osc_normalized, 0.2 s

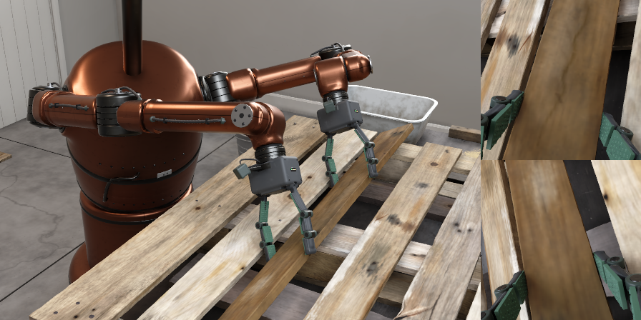R 905 216 148, 61 2 -79, -62 -61 -50, 84. L 652 470 149, 62 3 -79, -62 -61 -50, 94. Camera 1888 -156 860, -87 24 -44, 27 96 0

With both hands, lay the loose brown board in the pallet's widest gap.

[0.001, -0.002, -0.009, 0.000, 0.000, 0.000, -0.36, -0.001, 0.000, -0.005, 0.000, 0.000, 0.000, 0.08]
